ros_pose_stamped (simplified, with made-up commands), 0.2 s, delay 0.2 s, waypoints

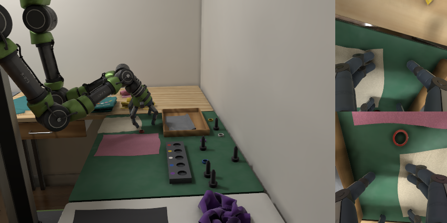R 530 101 20, 4 0 -100, -99 -12 -4, 60, tips 0 -40 145, 12 35 147, -12 39 146. L 510 237 20, 5 1 -100, 98 17 5, 62, tips 0 40 145, 12 -40 147, -12 -38 146. Base. Camera 590 -1149 509, 4 94 -33, 100 -5 -2
right_pose: {position: {x: 0.5298, y: 0.1007, z: 0.0199}, orientation: {x: -0.747, y: 0.664, z: -0.016, w: 0.015}}
right_gripper: {position: 0.0595}
right_thumb: {thumb_x: 0.0000, thumb_y: -0.0398, thumb_z: 0.1451}
right_index: {index_x: 0.0115, index_y: 0.0352, index_z: 0.1468}
right_middle: {middle_x: -0.0115, middle_y: 0.0386, middle_z: 0.1463}
left_pose: {position: {x: 0.5105, y: 0.2369, z: 0.0200}, orientation: {x: 0.645, y: 0.764, z: 0.017, w: 0.016}}
left_gripper: {position: 0.0621}
left_thumb: {thumb_x: 0.0000, thumb_y: 0.0399, thumb_z: 0.1453}
left_index: {index_x: 0.0115, index_y: -0.0405, index_z: 0.1470}
left_middle: {middle_x: -0.0115, middle_y: -0.0382, middle_z: 0.1465}
base: {forward: 0.0000, left: 0.0000, turn_left: 0.000}

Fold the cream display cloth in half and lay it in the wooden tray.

right_pose: {position: {x: 0.5258, y: 0.1010, z: 0.0290}, orientation: {x: -0.747, y: 0.665, z: -0.013, w: 0.016}}
right_gripper: {position: 0.0610}
right_thumb: {thumb_x: 0.0000, thumb_y: -0.0400, thumb_z: 0.1451}
right_index: {index_x: 0.0115, index_y: 0.0382, index_z: 0.1468}
right_middle: {middle_x: -0.0115, middle_y: 0.0383, middle_z: 0.1461}
left_pose: {position: {x: 0.5054, y: 0.2371, z: 0.0290}, orientation: {x: 0.644, y: 0.765, z: 0.018, w: 0.015}}
left_gripper: {position: 0.0626}
left_thumb: {thumb_x: 0.0000, thumb_y: 0.0401, thumb_z: 0.1453}
left_index: {index_x: 0.0115, index_y: -0.0412, index_z: 0.1463}
left_middle: {middle_x: -0.0115, middle_y: -0.0390, middle_z: 0.1465}
base: {forward: 0.0000, left: -0.0004, turn_left: 0.000}
